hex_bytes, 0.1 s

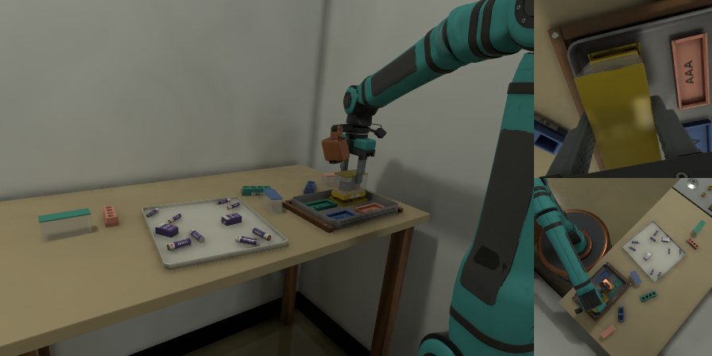R 270 285 994, 0 100 0, 56 0 -83, 50. Camera 367, 2 29 96, 100 -6 0

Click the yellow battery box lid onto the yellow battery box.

7FB800815800800800A5C
